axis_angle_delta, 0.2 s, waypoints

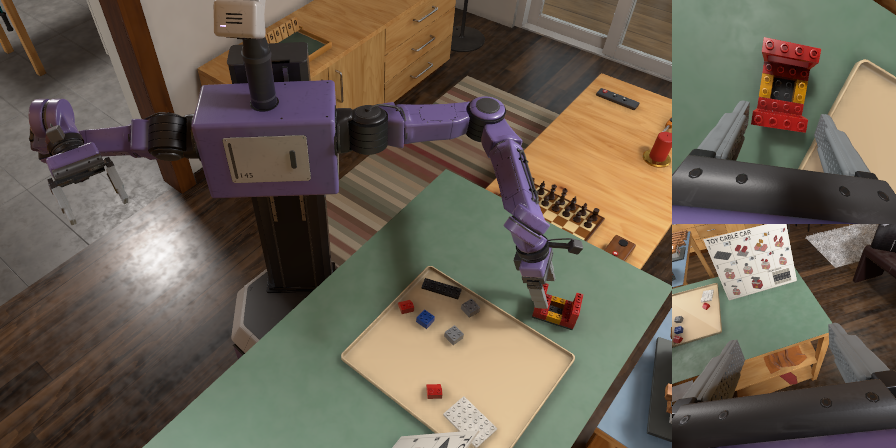R 410 -296 1198, 73 48 -48, 58 -81 7, 94. L 400 645 863, 15 34 -93, 91 -41 0, 74. Camera 1225 213 2033, -67 -4 -74, 0 100 -5

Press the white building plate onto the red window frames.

right position: 0.0 0.0 0.0
left position: 2.5 -1.8 3.3; rotation: 0.30 -0.15 -0.94 2.7
